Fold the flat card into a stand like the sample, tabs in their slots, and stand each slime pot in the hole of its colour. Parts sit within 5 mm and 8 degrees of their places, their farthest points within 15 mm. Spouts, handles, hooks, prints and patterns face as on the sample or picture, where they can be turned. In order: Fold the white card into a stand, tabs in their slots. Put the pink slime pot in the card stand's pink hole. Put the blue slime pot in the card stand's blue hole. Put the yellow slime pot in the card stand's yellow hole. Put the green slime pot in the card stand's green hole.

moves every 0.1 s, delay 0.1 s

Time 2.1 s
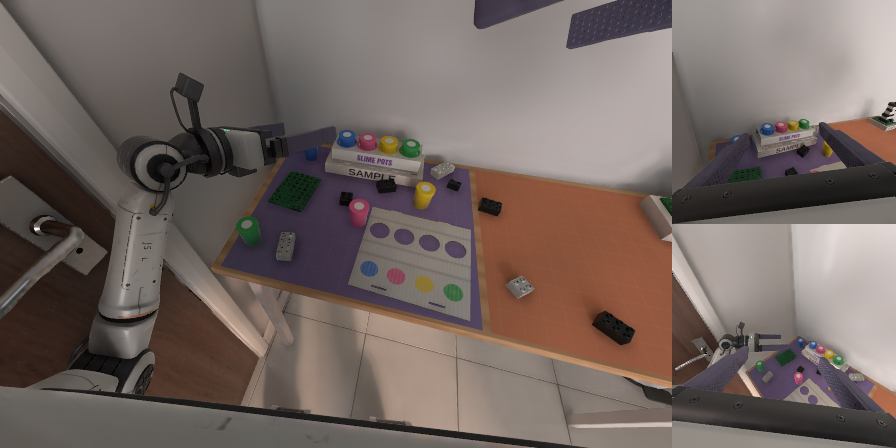C553 R537514304445548569583524550128e627536259 L488572362564528571576472442128e424604263

hold
B500500498
B500500493
B500500487
B500500480
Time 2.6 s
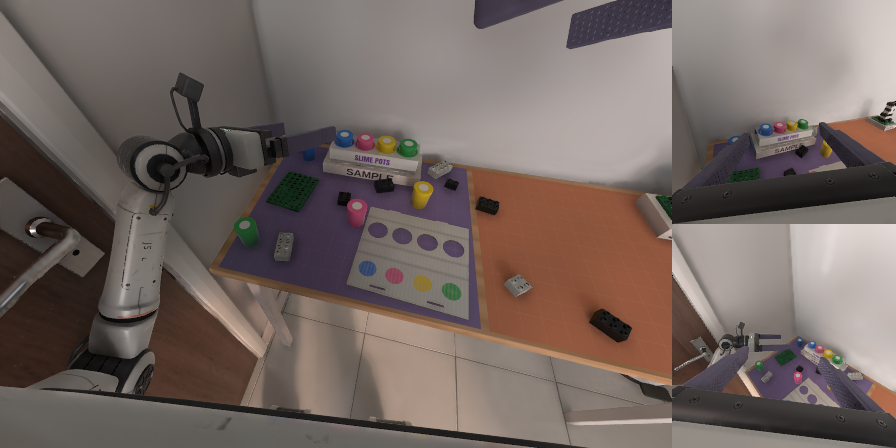C553 R537514304445548568583524550128e627536259 L488572362564528571576471442128e424604263

L501500500 B500500473
B500500466
R501500500 B500500460
B500500455
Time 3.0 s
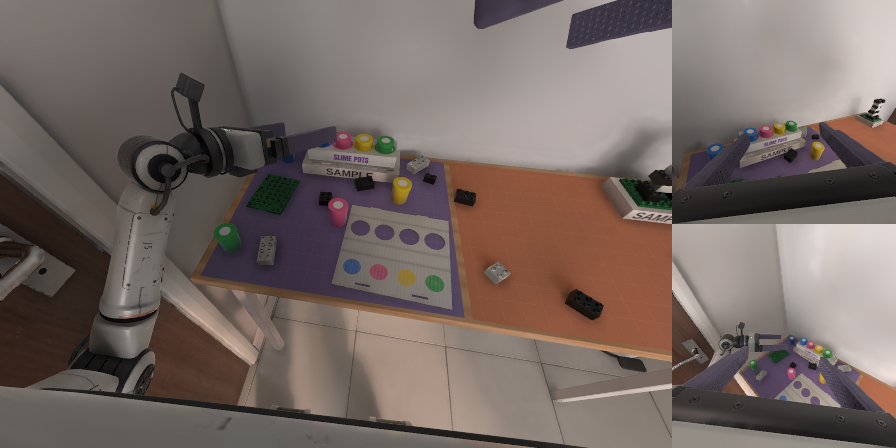C553 R537514304445548569583524550128e627536259 L489572362564528571576471442128e424604263

B500500449
L501500500 B500500444
B500500439
B500500434
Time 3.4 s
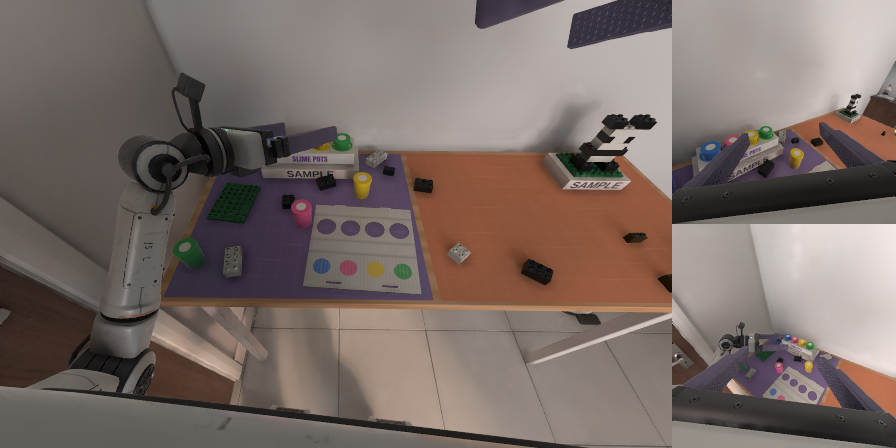C553 R537514304445548569583524550128e627536259 L489572362564528571576471442128e425604263

R501500499 B500500430
B500500427
B500500424
B500500421
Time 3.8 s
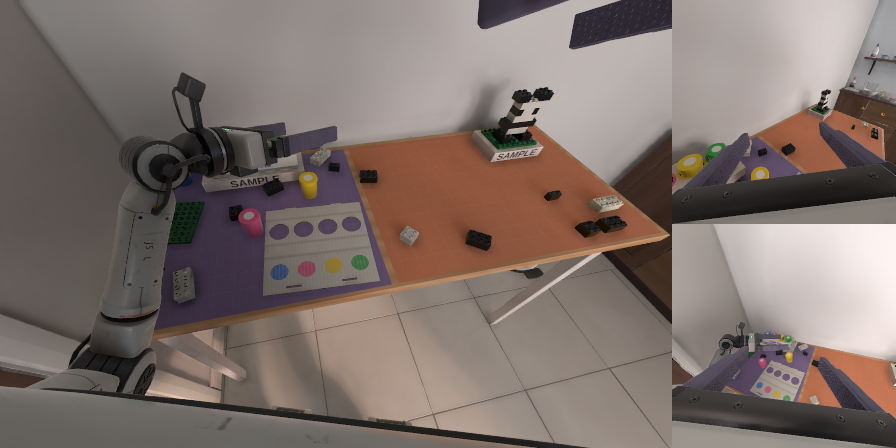C553 R537514304445548569583524550128e627536258 L489572362564528571576471442128e425604263

B500500419
B500500418
B500500417
B500500416
